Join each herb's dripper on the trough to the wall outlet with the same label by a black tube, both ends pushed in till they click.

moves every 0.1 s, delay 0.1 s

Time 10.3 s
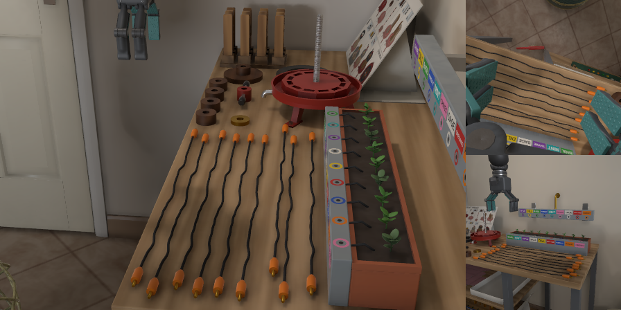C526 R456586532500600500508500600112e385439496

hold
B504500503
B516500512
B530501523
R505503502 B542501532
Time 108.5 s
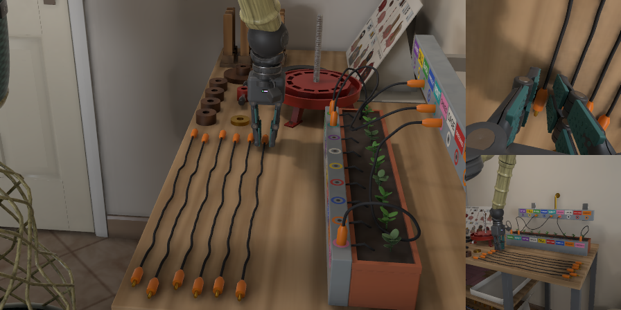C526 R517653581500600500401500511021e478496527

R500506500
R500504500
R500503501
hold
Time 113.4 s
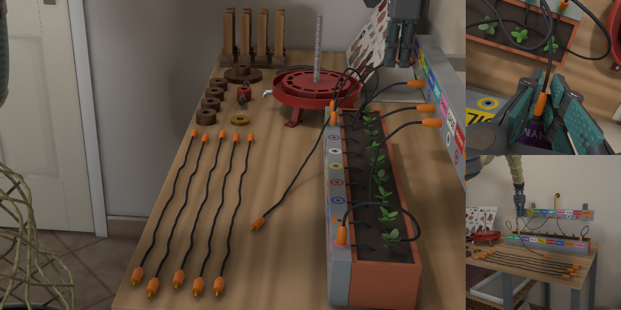C526 R586605576499600500511500599013e481508534

R516501498
R514501498
hold
R512500498
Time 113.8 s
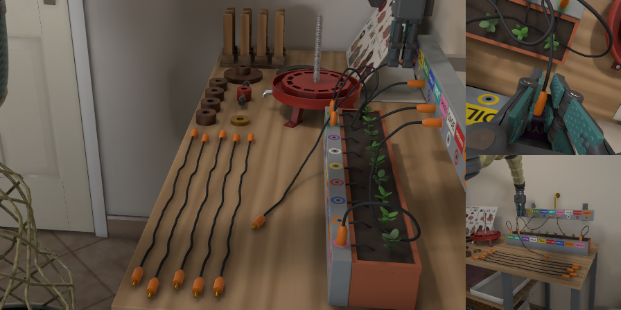C526 R587605575498600500511500599013e482513534

R508500499
R503500499
R502500499
hold
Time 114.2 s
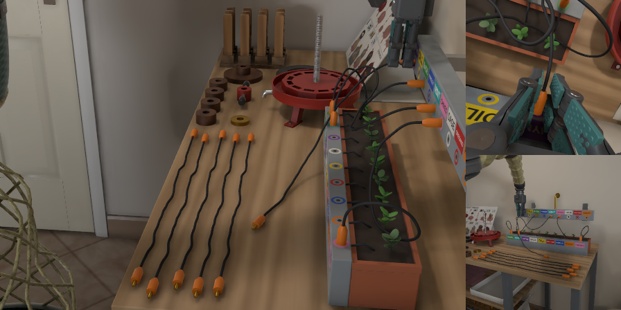C526 R587605575498600500511500599013e482511534

hold
R500500500500500500500
hold
hold
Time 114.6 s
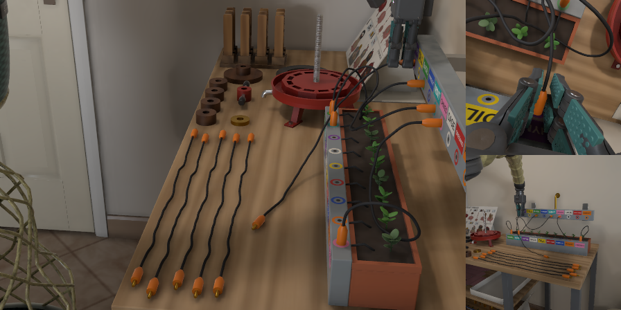C526 R587605575499600500511500599013e481509534

hold
R500500500500500500513
hold
hold
hold
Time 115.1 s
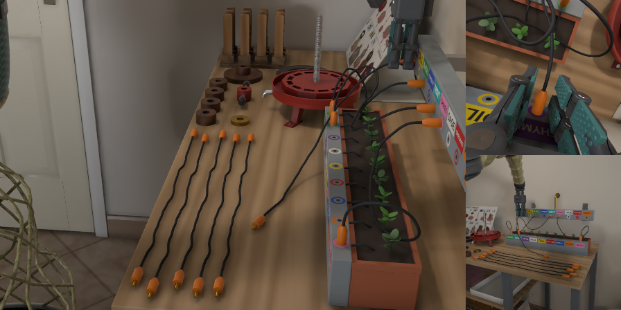C526 R587605575499600500511500599026e481509534

hold
R499490501500500499500
R497478500
R488466493500505500500
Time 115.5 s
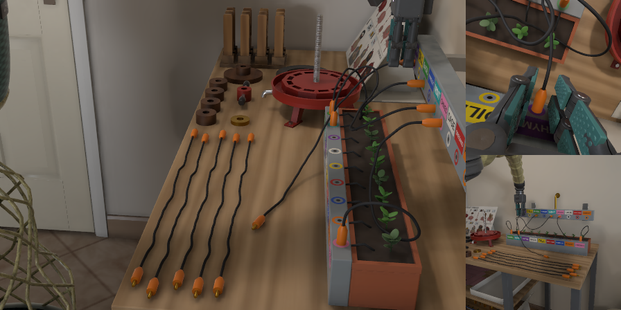C526 R587602575500600500511500599026e481508534

R478463484500512501504
R468475473500521500500
R460493463500528500506
R455504457499532501500
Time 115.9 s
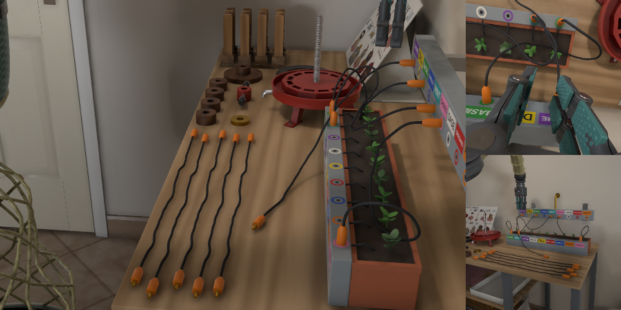C526 R577591567500600500533500594033e474489530

R454506455499534501503
R453507454500535500500
R453506454500535500503
R453506454499534501500
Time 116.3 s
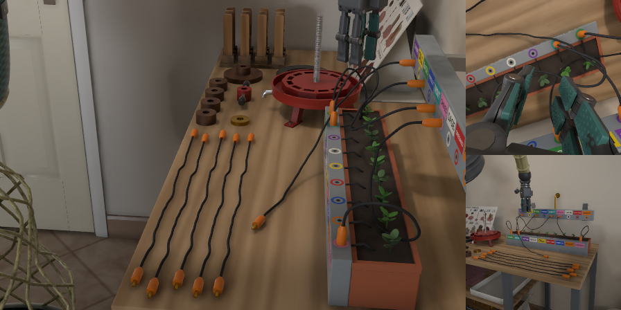C526 R557594548501600501575499566038e462468525

R454507454499534501503
R453507454499535501500
R453506455499535501500e479479498
R453508455499534501500e482482497
